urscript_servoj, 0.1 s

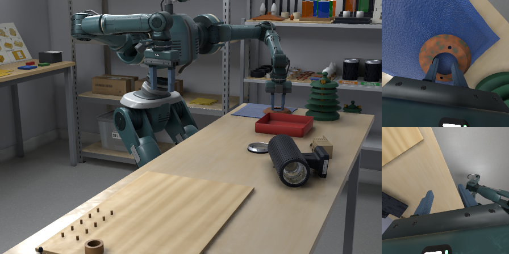R joints 131 67 -124 94 -75 94 103, 443 -408 988, 0 0 -100, -99 -17 0, 61. L joints 94 77 -116 119 80 -71 -6, 354 348 775, -1 0 -100, 76 65 -1, 32. Torso joints 314. Base. Camera 1691 -1503 1311, -69 67 -27, 70 71 -1
servoj([2.2939, 1.1631, -2.1678, 1.6398, -1.3022, 1.6360, 1.8062]) # right
rq_move(114) # right
servoj([1.6455, 1.3451, -2.0272, 2.0769, 1.3981, -1.2336, -0.1041]) # left
rq_move(181) # left
set_torso([0.314])
set_base([0.000, 0.000, 0.0000])

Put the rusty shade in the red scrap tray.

rq_move(155) # left
